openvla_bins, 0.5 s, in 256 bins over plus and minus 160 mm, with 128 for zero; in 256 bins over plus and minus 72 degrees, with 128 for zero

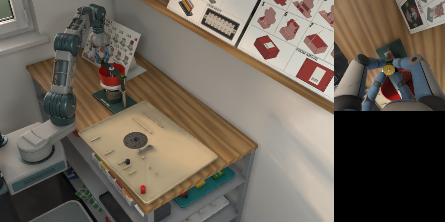R -346 -281 1993, 0 78 63, 86 32 -40, 32, tips 0 -25 157, 24 0 157, 0 26 157, -26 0 158. Base. Camera 1263, 1 -78 -63

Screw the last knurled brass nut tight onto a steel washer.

128 128 128 129 47 63 52 128 127 129 129 128 128 128 128 128 128 128 127 128 128 128
